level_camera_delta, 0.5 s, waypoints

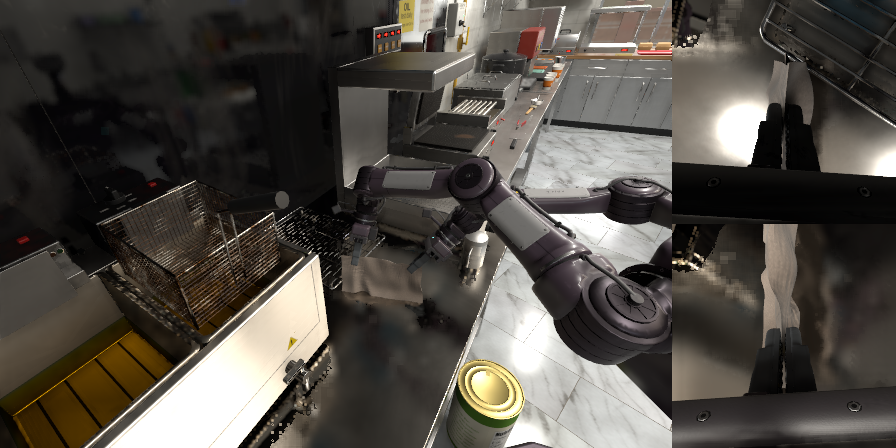R 178 643 712, -71 70 -13, 19 36 91, 3. L 15 634 748, -25 91 -33, 19 38 91, 3. Camera 720, -4 55 83, 100 7 0

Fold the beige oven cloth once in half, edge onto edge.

R507504502503500498502 L507504502503499498497
